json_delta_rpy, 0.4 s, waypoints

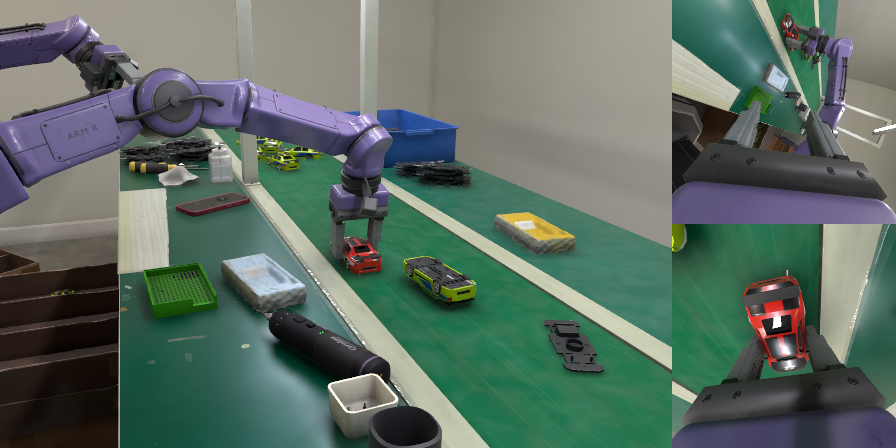R 614 -534 24, 14 14 -98, -71 71 0, 58. L 534 -116 274, -13 -83 -55, -8 -54 84, 64. Camera -355 -985 419, 85 43 -31, 45 -89 -1

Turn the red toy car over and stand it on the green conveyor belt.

{"right": {"position": {"x": 0.2, "y": 0.0, "z": -2.1}, "rotation": {"roll": 0.2, "pitch": -0.5, "yaw": -0.5}, "grip": 0.88}, "left": {"position": {"x": 0.3, "y": -0.3, "z": -0.1}, "rotation": {"roll": -0.1, "pitch": 0.0, "yaw": -0.1}}}
